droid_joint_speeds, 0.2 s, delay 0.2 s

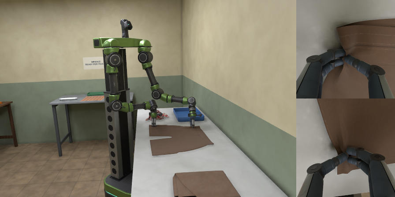R joints -57 -8 96 37 -71 111, 227 117 15, 0 0 -100, 48 -88 0, 0, tips 0 -5 138, 12 10 142, -12 10 142. L joints 12 12 73 39 -75 102, 563 253 15, 0 0 -100, 50 -86 0, 0, tips 0 6 138, 12 -9 142, -12 -10 142. Torso joints 718. Base. Camera 1356 -1509 709, -58 79 -21, 81 58 -4

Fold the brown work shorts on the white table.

[0.02, 0.00, 0.00, 0.01, -0.01, -0.02, 1.00, 0.000, -0.023, 0.013, 0.000, 0.017, 0.008, 0.000, 0.018, 0.008, -0.02, 0.02, -0.03, 0.00, 0.02, 0.01, 1.00, 0.000, 0.030, 0.017, 0.000, -0.022, 0.010, 0.000, -0.020, 0.010, 0.000, 0.000, 0.000, 0.00]
